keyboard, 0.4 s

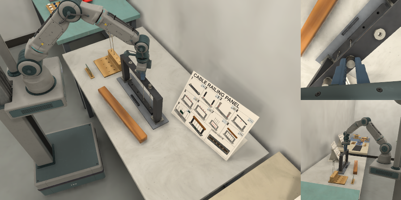R -40 979 974, 0 100 0, 17 0 99, 16. Base. Camera 1220, 0 77 63, 100 0 0

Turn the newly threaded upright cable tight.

> a1 f1 s1 e45 x9
